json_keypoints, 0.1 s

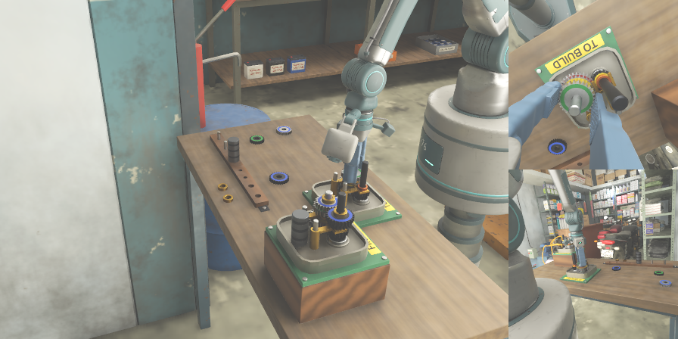R 468 222 883, 5 8 -100, 52 85 9, 52. Base. Camera 846 1301 1567, -11 -85 -51, -99 13 0
{"arm": {"points": [461.1, 213.3, 1002.9, 448.6, 191.9, 880.1, 486.4, 252.8, 886.7]}, "base": [0.0, 0.0, 0.000]}

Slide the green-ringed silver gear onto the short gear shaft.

{"arm": {"points": [460.7, 213.3, 1001.6, 445.6, 187.5, 878.3, 488.7, 257.1, 885.9]}, "base": [0.2, 0.1, 0.000]}
